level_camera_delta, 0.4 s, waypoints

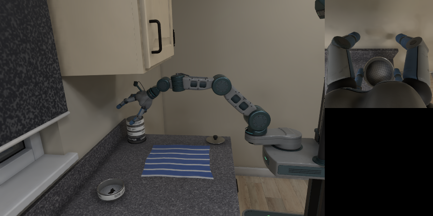R -213 393 1265, -80 57 19, 56 57 60, 136, tips 0 -75 160, 69 0 161, 0 81 159, -81 0 159. Base. Camera 572, -2 29 96, 100 6 0

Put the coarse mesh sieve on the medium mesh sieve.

R503503499500500502485i501500500m500489502r510500502
